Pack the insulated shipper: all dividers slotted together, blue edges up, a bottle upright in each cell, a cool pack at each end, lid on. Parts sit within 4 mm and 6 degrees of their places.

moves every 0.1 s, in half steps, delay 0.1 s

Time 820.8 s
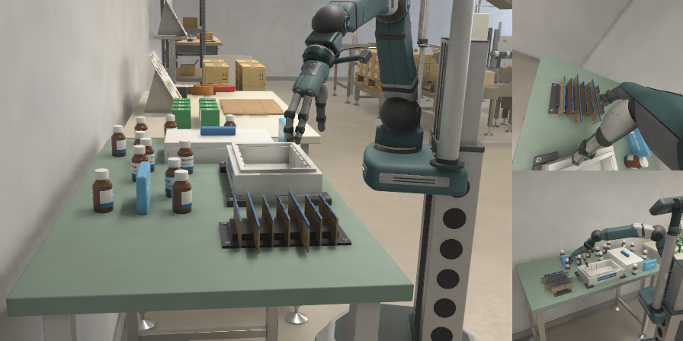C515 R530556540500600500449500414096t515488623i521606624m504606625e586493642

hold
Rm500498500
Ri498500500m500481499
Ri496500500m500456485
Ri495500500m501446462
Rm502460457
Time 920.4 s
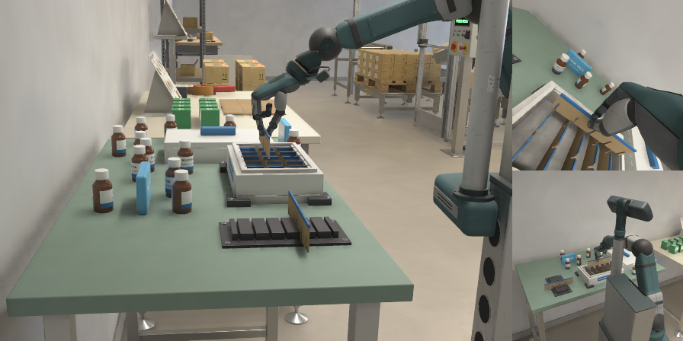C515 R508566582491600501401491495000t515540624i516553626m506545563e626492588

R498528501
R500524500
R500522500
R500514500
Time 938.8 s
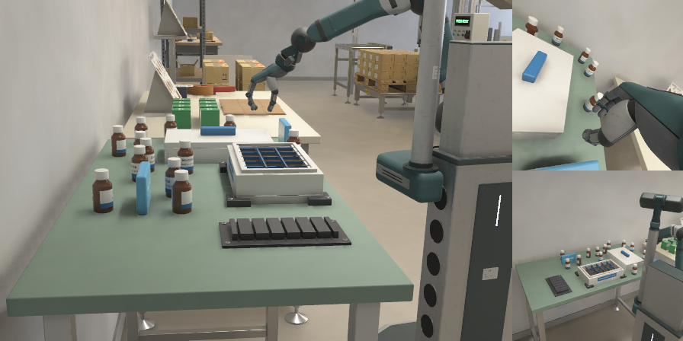C515 R505569701496600495408498540038t515520624i521573625m504572625e615488666

R490500609507508496500
R492500594505506497500
R494500571505504497500
R499498542
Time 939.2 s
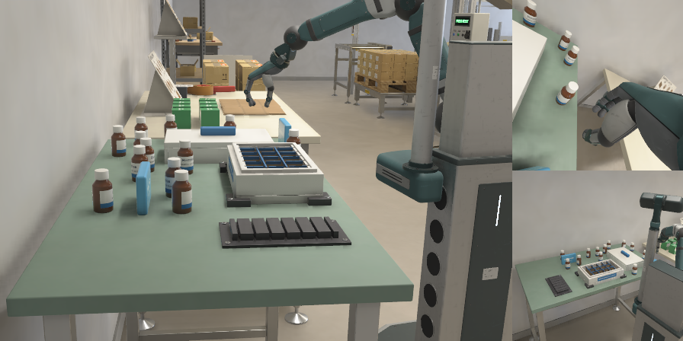C515 R503569721500600499411500545038t515520624i521573625m504572625e608491674

hold
hold
hold
hold
B502500505
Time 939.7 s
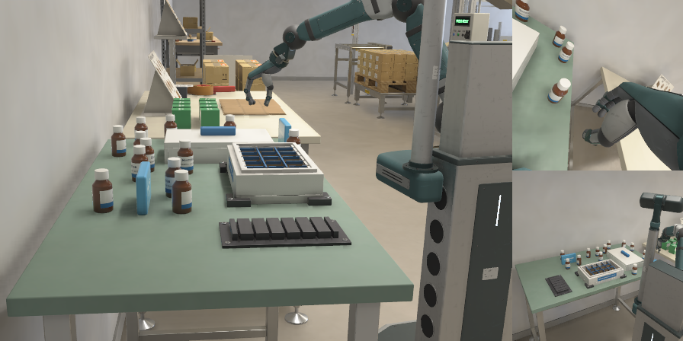C515 R503569725500600501411500545038t515520624i521573625m504572625e606492676

B506500514
B510500524
R499502498 B514500534
B518501543
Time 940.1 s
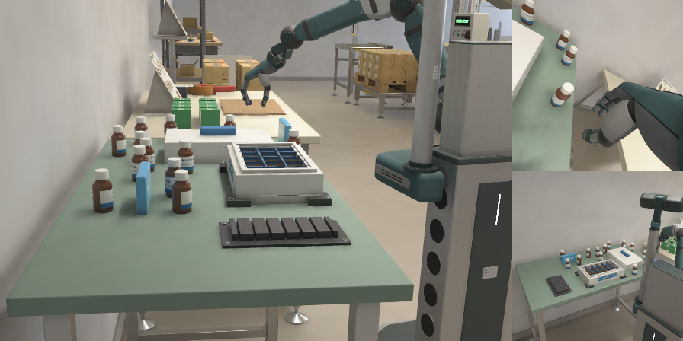C515 R498569721500600501409500541038t515520624i521573625m504572625e603492677

B522501552
B525501558
R500500500 B528502565
B530502572
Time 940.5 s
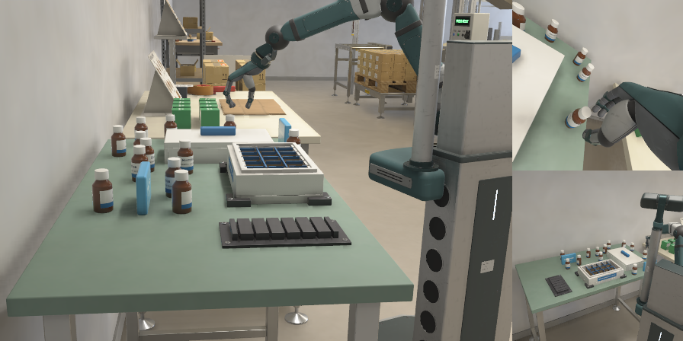C515 R486569708500600501404500528038t515520624i521573625m504572625e597492678

R499500498 B532502575
B534502577
B535503581
B535503582
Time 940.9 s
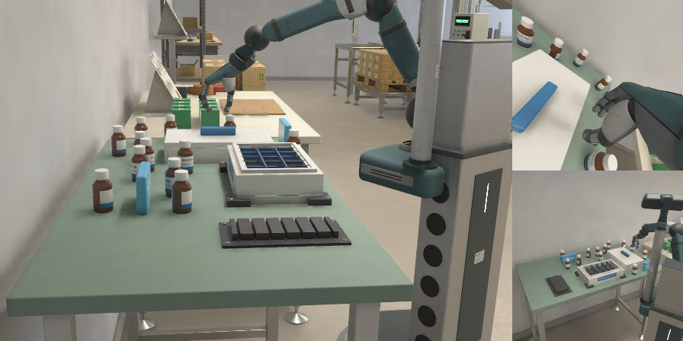C515 R471569683500600500400500506038t515520624i521573625m504572625e585492679

B534503580
B534503578
B533503575
B531502571
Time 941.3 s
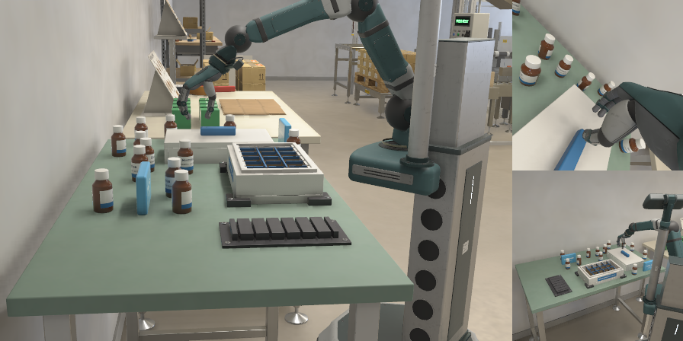C515 R459569649500600500402500479038t515520624i521573625m504572625e569492676

B529502566
B526502562
B523502554
B519501545
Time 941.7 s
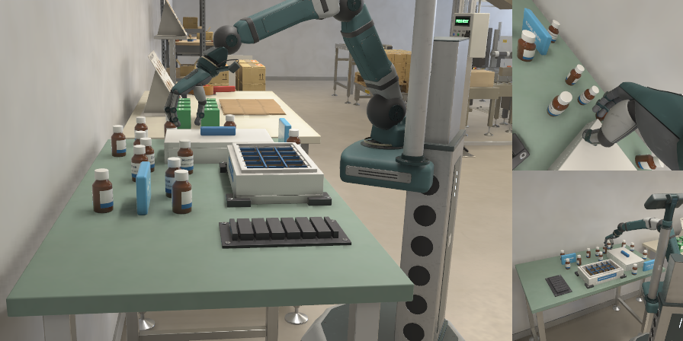C515 R457569624500600500408500460038t515520624i521573625m504572625e559492672

B516501536
B512501528
R500500500 B508501519
R499498503
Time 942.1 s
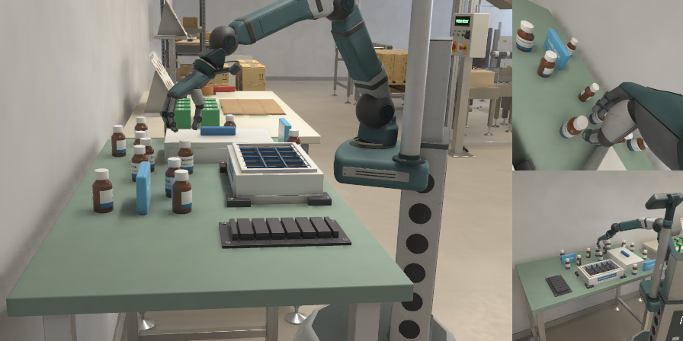C515 R458569612500600500413500451038t515520624i521573625m504572625e556492670

R499498503
hold
hold
B500500500
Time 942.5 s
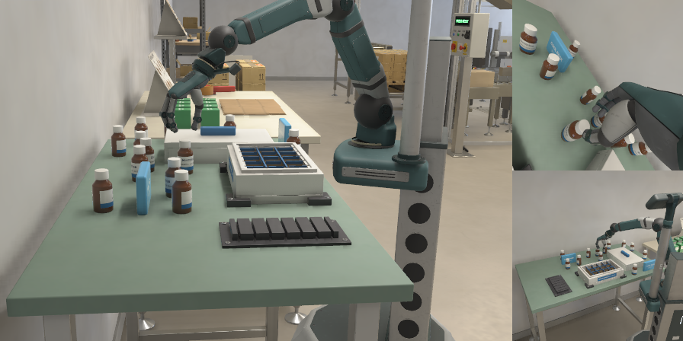C515 R458569610499600500413500450038t515520624i521573625m504572625e555492670

hold
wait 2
R504516502
R505534504499502498500
R504540502
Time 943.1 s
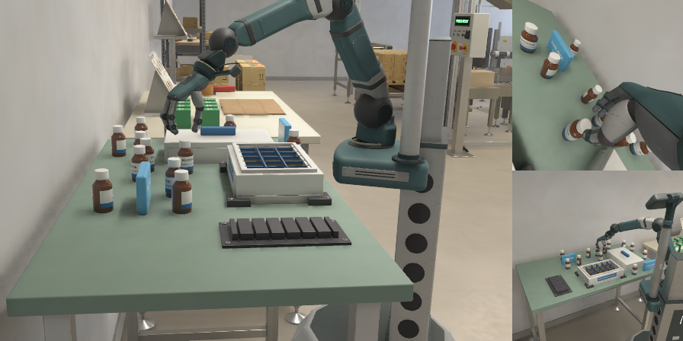C515 R458571611500600500413500451038t515520624i521573625m504572625e555493670

R500536500t500504500i500495500m500496500
R500526500
R501514502t500504500i500495500m500496500
Rt500503500i500495500m500496500
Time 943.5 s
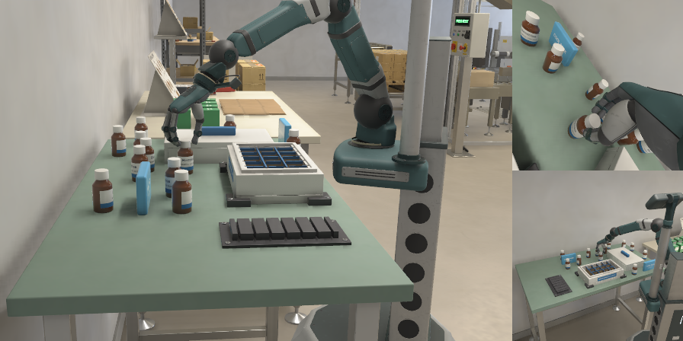C515 R458578611500600500413500451030t515523624i521569625m504569625e553494669

Rt500503500i500495500m500496500
R500500500t500503500i500495500m500496500
Rt500504500m500496500
Rt500499500i500500499m500495500
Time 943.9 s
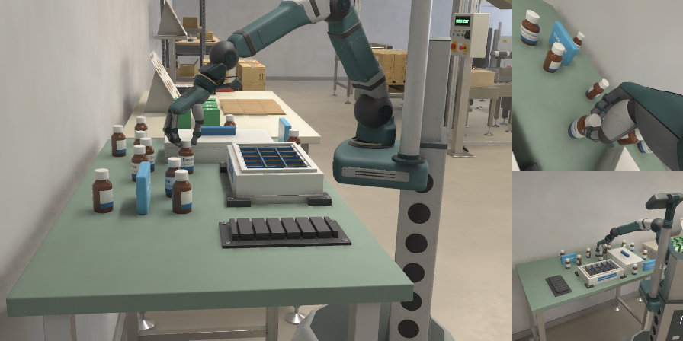C515 R458578611500600500413500451024t515526624i521564626m504565625e553494669

Rt500501500i500498499m499500500
R500496500t500506499i500495499m500500499
R500478500t501510498i500493499m500499499
R504454499
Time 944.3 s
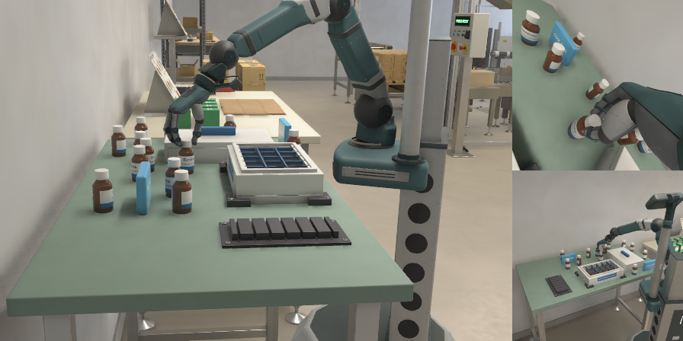C515 R458578611500600500413500451023t515526624i521563625m504564625e553494669

R519432500500498500500t501509498m500497499
R538420499500496500500i499493498
R563428497500492500500
R580444495500490500500t501510498i499492498
